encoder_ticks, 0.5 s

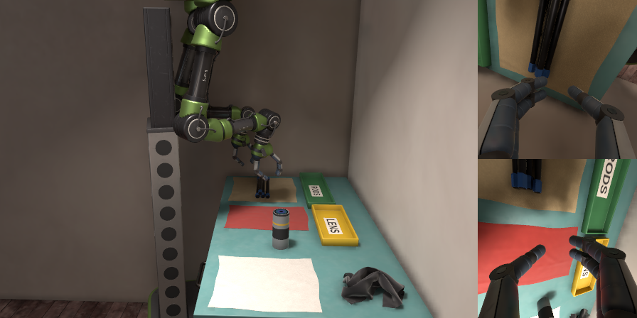R joints -22 -23 117 8 -111 26, 312 -134 947, 37 -1 -93, 93 -4 37, 36, tips 0 -27 145, 12 26 146, -12 26 147. L joints -9 -26 113 2 -110 6, 280 191 910, 28 -1 -96, -96 5 -28, 31, tips 0 25 145, 12 -23 146, -12 -24 147. Torso joints 812. Base. Camera -136 -1674 1491, 19 94 -28, 98 -20 -1
1799,1789,3378,2141,786,2343,36,0,-27,145,12,26,146,-12,26,147,1949,1750,3334,2074,794,2120,31,0,25,145,12,-23,146,-12,-24,147,812,0,0,2048

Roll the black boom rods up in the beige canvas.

1771,1967,3154,2219,779,2452,32,0,-25,145,12,23,146,-12,24,146,1952,1940,3160,2040,751,2036,32,0,24,145,12,-24,146,-12,-24,147,812,0,0,2048
